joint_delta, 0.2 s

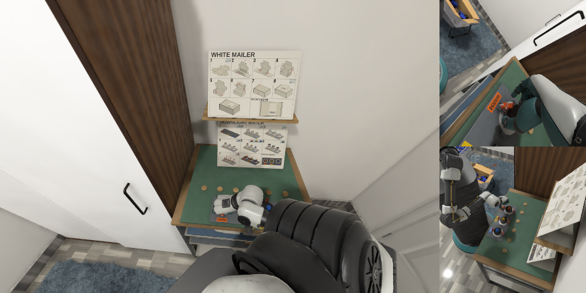R joints -39 36 131 34 -47 -34, 260 -289 62, 20 -15 -97, 66 75 2, 28, tips 15 17 124, 15 77 125, 6 43 74, -10 41 65, -21 39 59. Torso joints 444. Base. Head -43 42. Camera 38 -82 754, 55 -50 -67, -68 -73 -2

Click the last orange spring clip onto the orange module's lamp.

R487518533457494581499t500500500i500500500m500500500r500499500l500500500 B500500500
